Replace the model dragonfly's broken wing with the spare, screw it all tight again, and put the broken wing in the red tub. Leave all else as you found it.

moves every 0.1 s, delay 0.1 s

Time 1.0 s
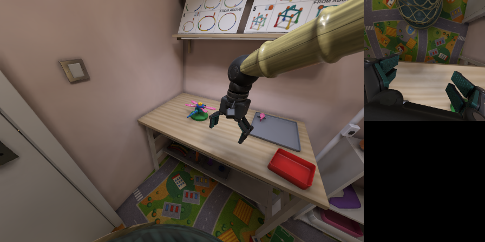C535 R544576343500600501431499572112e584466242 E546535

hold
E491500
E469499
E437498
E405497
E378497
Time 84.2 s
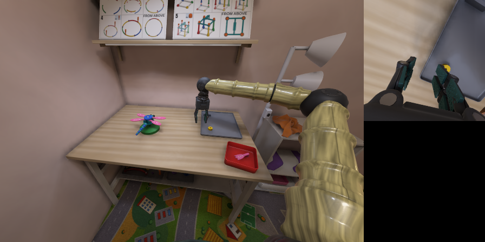C533 R535609424500600500600500497050e626547350 E481533

R542513498e527514480
R529514498500501499500
R516512499
R506507500
hold
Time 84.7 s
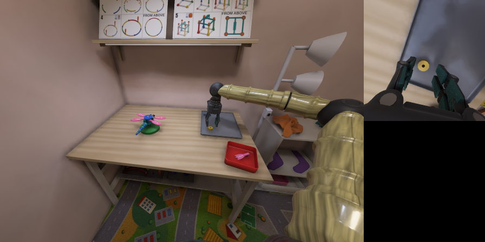C533 R552616423500600500600500494050e639553341 E481533

hold
hold
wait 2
R498499499
R497498500
hold
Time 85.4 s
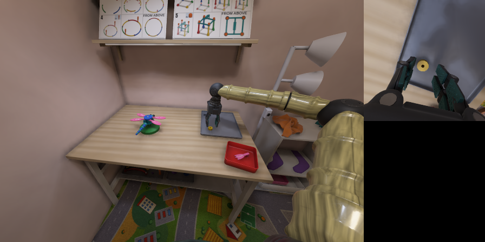C533 R552616423500600500600500494050e639553341 E481533

hold
R500500499
R500501499
R499506499500499500500
R498512500
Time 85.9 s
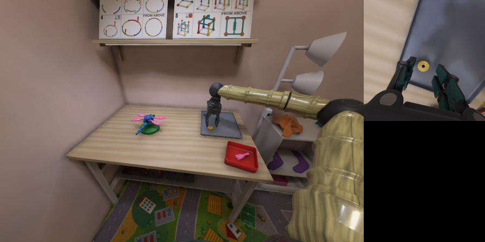C533 R551616423500600500600500495050e638553341 E481533

R498515500500499500500
R499515500500499500500
R500512499
R499508499
R499504499
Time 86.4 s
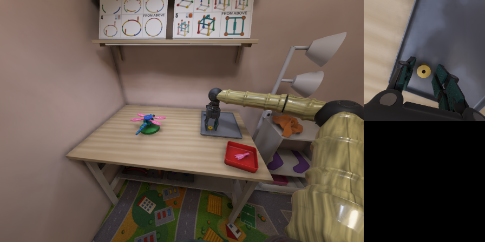C533 R551624423500600500600500496050e638554342 E481533

hold
R500499500
R500499500500500500460
R500499500500500500460
R499499500500500500460
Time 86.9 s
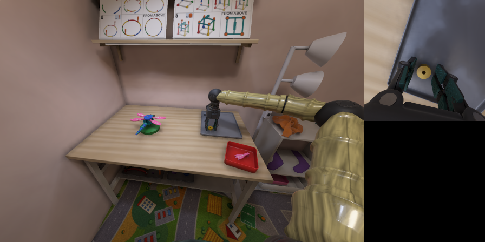C533 R551624423500600500600500496038e638555342 E481533

R499500499500500500471
hold
R500499500
hold
hold
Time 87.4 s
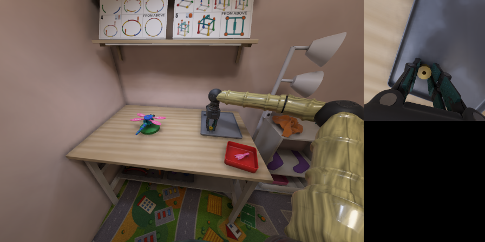C533 R551624423500600500600500496028e638555342 E481533

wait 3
R499490499e500500500
R496480499500499500500e499496500
R486470500500497500500e492490505
R475465501500495500500e485485510
R464470502500494500500e476482516
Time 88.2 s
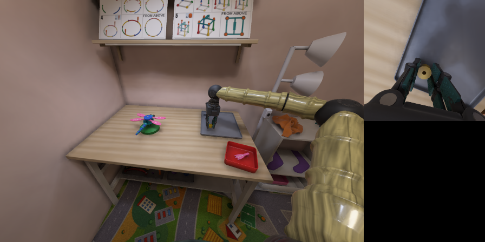C533 R548617423499600500600501498028e637553343 E481533

R455478502500494500500e470484520
R451485502500493499500e466486522
R449488501500491500500e465488522
R449489501500491501500e465488520
R450491502500491501500e463489519
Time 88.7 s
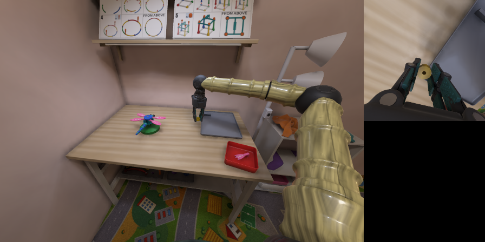C533 R524605425500600500599500512028e620544353 E481533

R449490502501490500500e462490518
R448490502501489500500e460491518
R448489501500490500500e458492517
R449490501500490501500e459493515
R450491502501490501500e459494513
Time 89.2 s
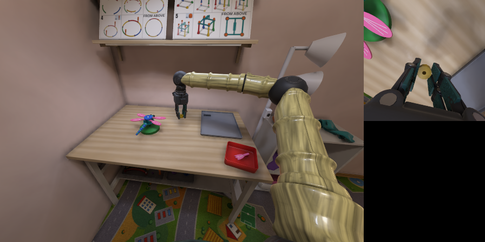C533 R496599426500600499595500531028e598539364 E481533

R450490502501491500500e457494512
R449490502500491500500e454495511
R449490502500491501500e455496509
R449493502501492501500e454498508
R449495502501493500500e453499506
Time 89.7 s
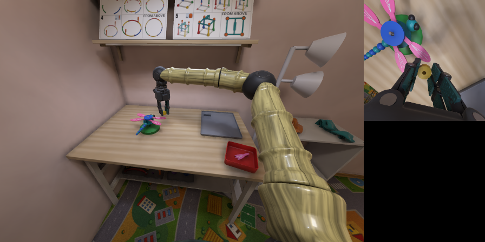C533 R468594428500600499588500547028e573536371 E481533

R451498501501494500500e454501505
R456501501501495501500
R471505501
R485508501
R494506500500500500500
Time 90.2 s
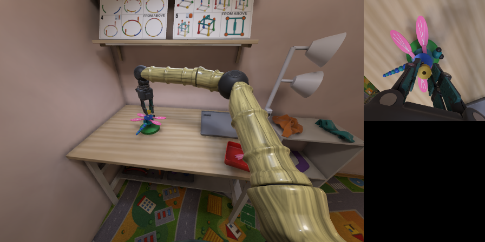C533 R444594429500600500583500556028e550536373 E481533

hold
hold
hold
R502500501
R501500500
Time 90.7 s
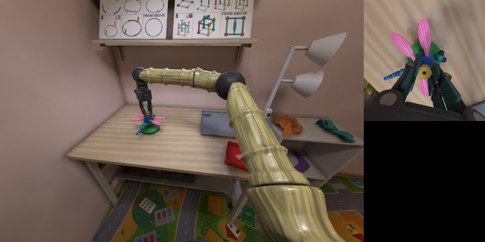C533 R442595429500600500583500556028e548537374 E481533

R501500500
R501500500
hold
hold
R500500499
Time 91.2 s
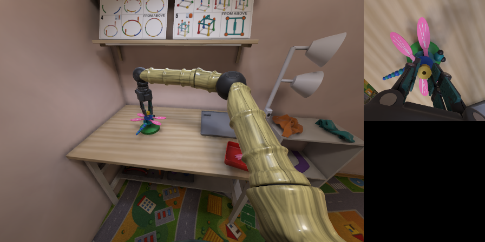C533 R443596429500600500583500556028e549537374 E481533

hold
R500501500
R498503500
R497504500
R498504499
R500503499
R501503500
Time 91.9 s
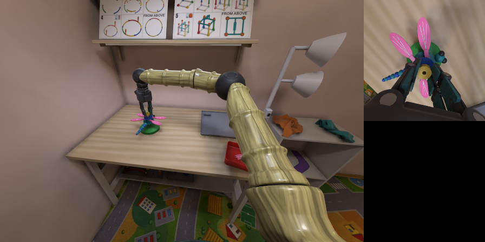C533 R442597429500600500583500556028e549537374 E481533

R500504500
R499505500
R500505500
hold
hold
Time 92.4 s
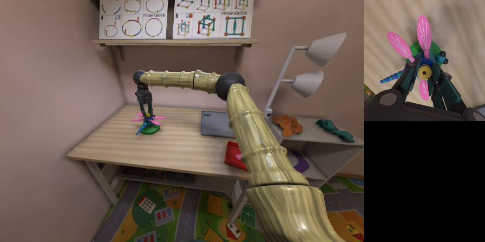C533 R442600429500600500583500556028e549538374 E481533

R499501499500522500500e495478492
R500502500500544500500e489464487
R500502500500551499500
R500502500500552499500e494484493
R500502500500552499500
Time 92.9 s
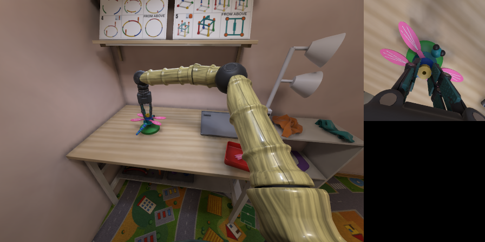C533 R442600430499600500600501507028e546528370 E481533

R500502500500552499500e493486493
R500502500500552498500
R500502500500552498500e490487493
R500502500500553498500
R500502500499554499500
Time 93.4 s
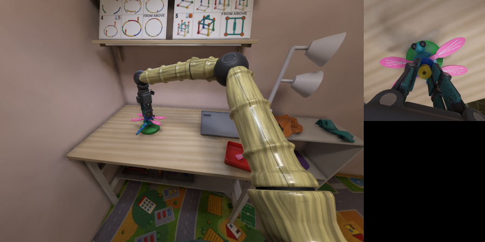C533 R442600429499600501560501420028e543520367 E481533

R500502500499554499500e488486492
R500502500499554499500
R500502500499554499500e486486490
R500502500499554499500
R500502500499554499500e485487489
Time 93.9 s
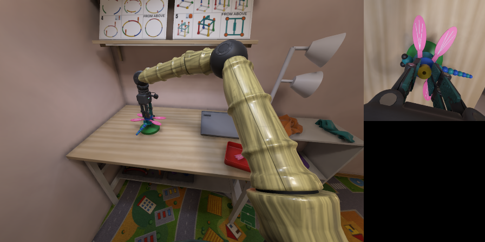C533 R442600429499600501462500408028e536511361 E481533

R500502500499555499500
R500502500500555499500
R500502500500554499500e482486487
R500502500500554499500
R500502500500554499500
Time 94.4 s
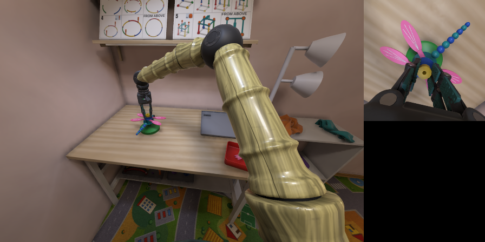C533 R442600429499600500401499487028e527503354 E481533

R500502500500554499500e477489484
R500502500500554499500
R500502500500554499500e475491484
R500502500500555499500
R500502500499555499500
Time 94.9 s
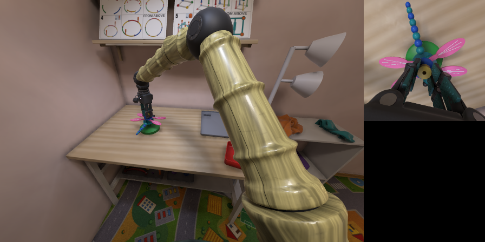C533 R442600429499600500439499579027e515496345 E481533

R500502500499554499500e471496483
R500502500500540499500
R500501500500517499500
R500501500499503499500
hold
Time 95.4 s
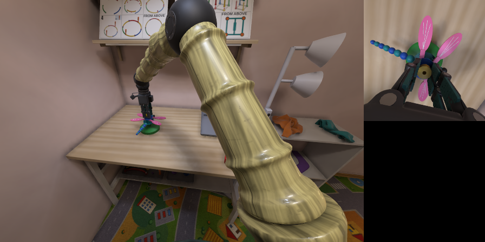C533 R442600429499600501512500599027e504493338 E481533

R500501500500500499513
hold
hold
hold
hold
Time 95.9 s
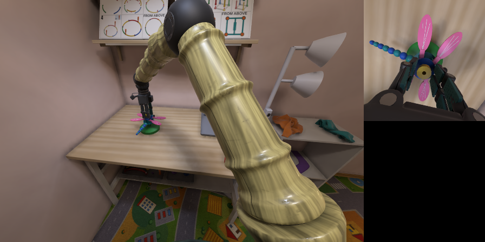C533 R442600429500600500513500599041e503493337 E481533

R500500500500485500500
R500501500500464500500e521504514
R500500500499451500500
R500500500499448501500
R500499499500448501500
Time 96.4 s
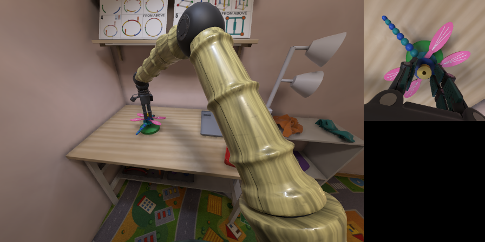C533 R442600429500600500458500591041e510495342 E481533

R500500499500448500500e525509517
R500500500500448500500
R500500501500448501500
R500500499500448501500e522514517
R500500499500448500500
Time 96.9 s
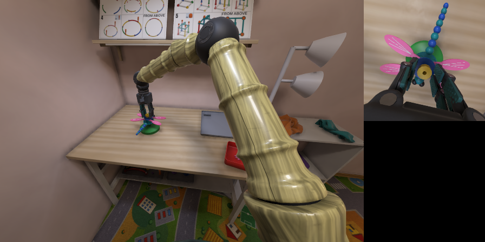C533 R442600429500600500401500513041e523500351 E481533

R500500500499448500500
R499500500500448500500e517516515
R500500500500448500500
R501500500500448500500
R499500499500448501500e515516512
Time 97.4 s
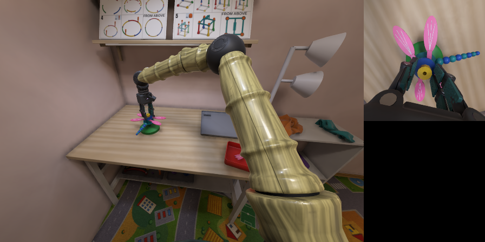C533 R442600429500600500436500423041e533508359 E481533

R499500499499447501500
R500500500499447500500
R500500500500448500500e511516510
R499500499500448501500
R501500500500448501500
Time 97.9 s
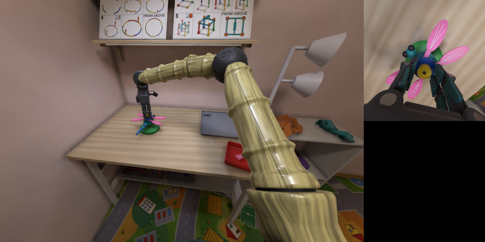C533 R442600429500600500531500405041e540517365 E481533

R500500500500448500500e509516508
R499500500500448500500
R500500500500448501500
R500500500500447500500e507515507
R500499499500448500500
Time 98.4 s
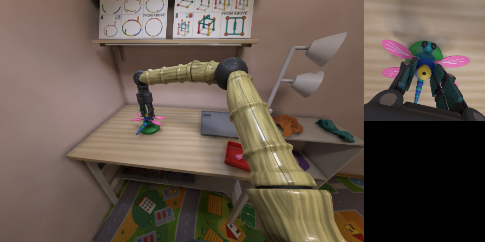C533 R442600429500600500597500475041e545524369 E481533

R500501500500448500500
R500500500500462501500
R499500499500483500500e502507503
hold
R500500500
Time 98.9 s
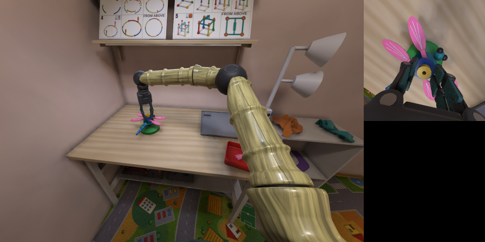C533 R442600429500600500592500539041e547530371 E481533

R500499500500501500460
hold
hold
hold
hold
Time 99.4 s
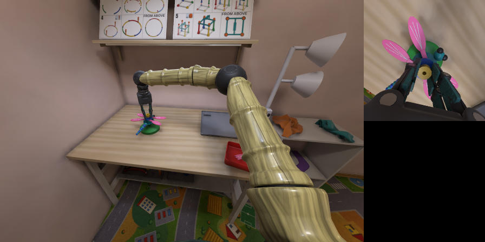C533 R442600429500600500592500539026e547531371 E481533

R500500500500513500500
R500500500500534500500
R500500500500548500500e496489495
R500501500500551500500
R500501500500551500500e495488494
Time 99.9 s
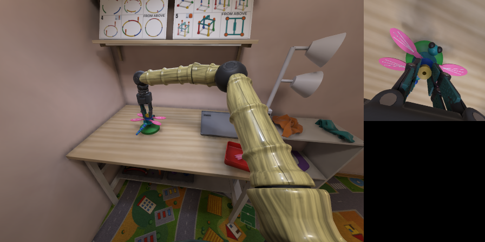C533 R442600429500600500599500486026e546527370 E481533

R500501500500552499500
R500501500500553499500e493486493
R500501499500554499500
R500501500500554499500e491485492
R500502500500553499500
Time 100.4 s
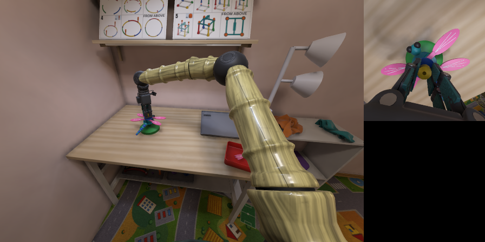C533 R442600429499600500540501408026e542519366 E481533

R500502500500553499500e488485490
R500502500499554499500
R500502500499554499500e486486490
R500502500499554499500
R500502500499554499500e484486489
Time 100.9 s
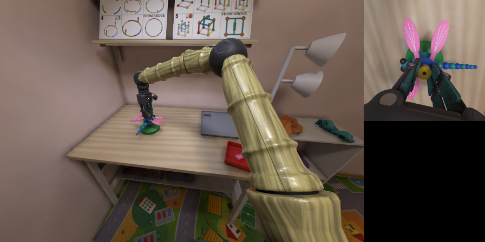C533 R442600429499600500442500418026e536511361 E481533

R500502500499553499500
R500502500499553499500e482486487
R500502500500554499500
R500502500500554499500e479488486
R500502500499553499500
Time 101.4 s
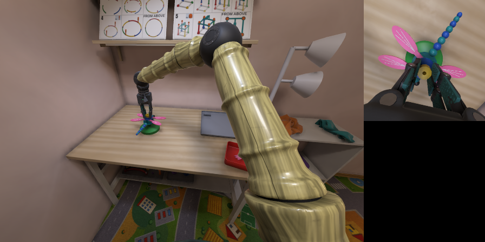C533 R442601429499600500400499508026e527502353 E481533

R500502500499553499500
R500502500500554499500e475489484
R500501500500553498500
R500501500499553498500
R500501500499554499500e473495484
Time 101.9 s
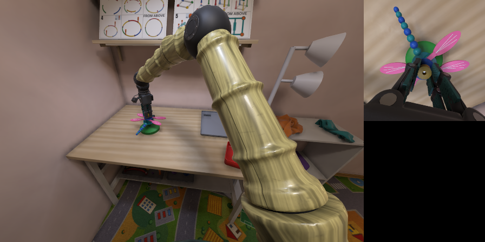C533 R442600429499600500455499589026e515496345 E481533

R500501500499554499500
R500501500499543498500
R500501500499521498500
hold
R500501500500500500500
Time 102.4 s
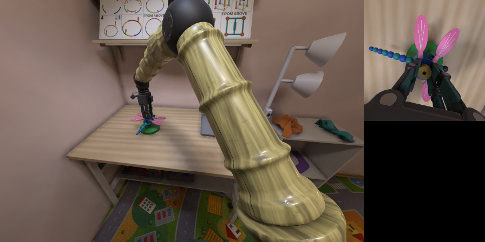C533 R442600429500600500524500597026e502493337 E481533

hold
hold
R500501500500500500514
hold
hold
hold
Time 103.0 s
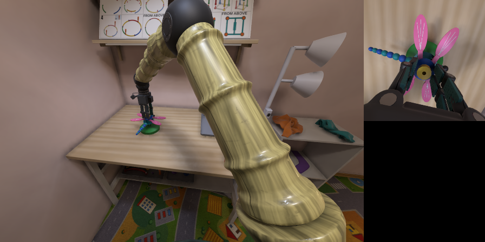C533 R442601429500600500524500597041e502493337 E481533

R500499499500489500500e508501505
R500500499500469500500
R501500500500454500500
R500500500500450500500e526506518
R499500500500449500500
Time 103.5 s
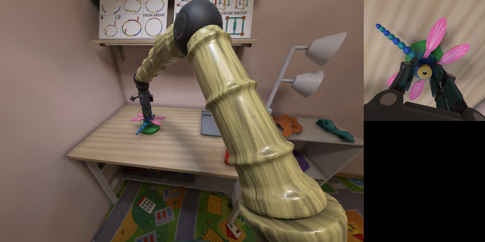C533 R442601429500600500474500596041e508494341 E481533

R500500500500449500500
R500500500500449500500e524510517
R500499500499449500500
R500500500499450500500
R499501499500450501500e521513515
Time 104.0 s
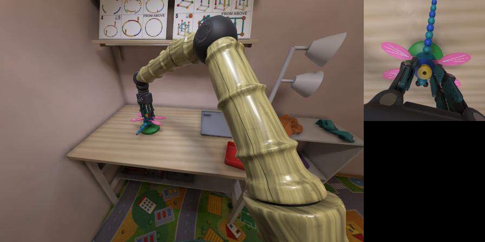C533 R442601429500600500405500532040e521499350 E481533

R499499499500449501500
R501500500500449500500
R500500500500449500500e517516515
R499500499499449500500
R501500501499449501500
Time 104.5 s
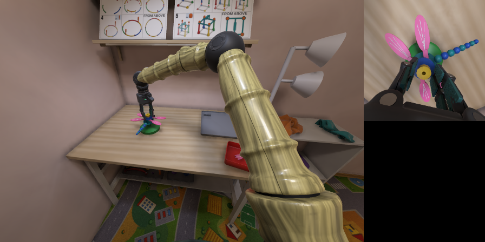C533 R442601429500600500421500439041e532507358 E481533

R500500500500449501500e514516512
R499500499500449500500
R500500499500449500500
R500500500500450501500e512515510
R500500500500450501500
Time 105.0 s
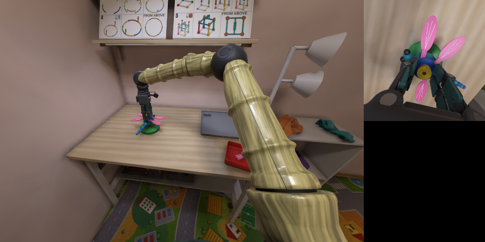C533 R442600429500600500507500400040e539515363 E481533

R500501500500449500500e509516509
R499500499500449500500
R500500500500449500500e507515508
R500499500500449500500
R500500500500459500500
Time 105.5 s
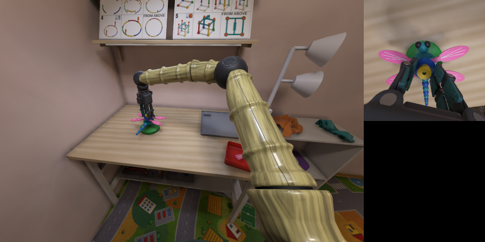C533 R442601429500600500587500450040e544523368 E481533

R499500499500479500500
hold
hold
R500500500500501500460
hold
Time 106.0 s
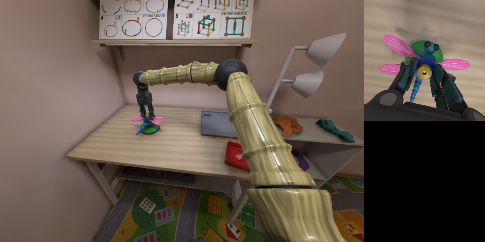C533 R442601429500600500597500476040e545525369 E481533

hold
hold
R500499500500502500500
R500500500500519500500e500499499
R500500500500540500500
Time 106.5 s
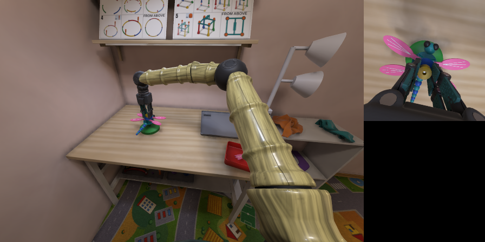C533 R442601429500600500596500471026e545525369 E481533

R500500500500549500500e494488494
R500500500500551500500
R500501500500551500500e493486493
R500501500500551499500
R500501500500551499500e491486492
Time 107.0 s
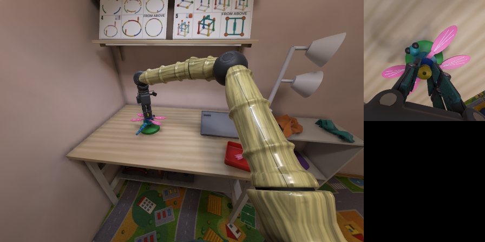C533 R442601429499600500533500406026e542519366 E481533

R500501500500551499500
R500501499500551499500
R500501499500551499500e487486490
R500502499500551499500
R500502499499551499500
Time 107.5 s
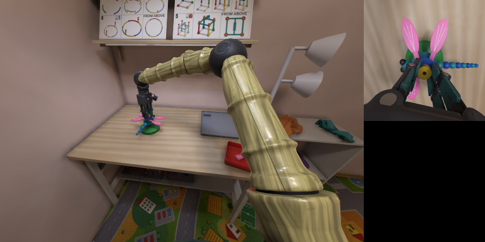C533 R442601429499600501440500420026e536511361 E481533

R500502499499551499500e484487489
R500502499499551499500
R500502499499551499500e482488488
R500502499499551499500
R500502499499551499500
